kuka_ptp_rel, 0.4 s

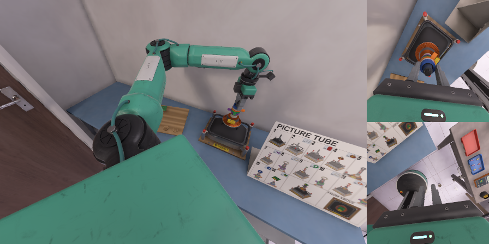R joints 121 63 -103 123 -71 95 -131, 454 -292 339, 1 0 -100, 17 -99 0, 18. L joints 103 59 -98 104 -83 91 9, 569 333 260, 0 -1 -100, -58 -81 0, 40. Torso joints 632. Base. Head 59 47. Camera 95 68 643, 35 59 -73, 86 -52 0

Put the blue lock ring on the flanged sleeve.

L: PTP_REL {A1 -1.03, A2 -0.04, A3 1.24, A4 -0.15, A5 -0.41, A6 0.70, A7 -46.94}
L: GRIP(29.7)
